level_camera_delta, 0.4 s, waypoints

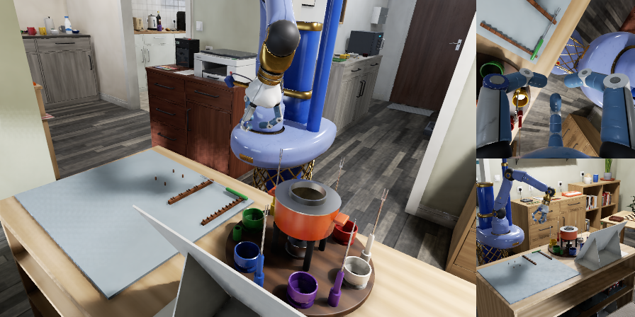R 57 277 788, -16 92 35, 59 -19 79, 28, tips 0 -22 132, 19 11 132, -19 11 132. Base. Camera 531, 2 44 90, 100 -6 0

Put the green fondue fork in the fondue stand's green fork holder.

R500500500500500500501t500500500i499500500m500500500 B501415500
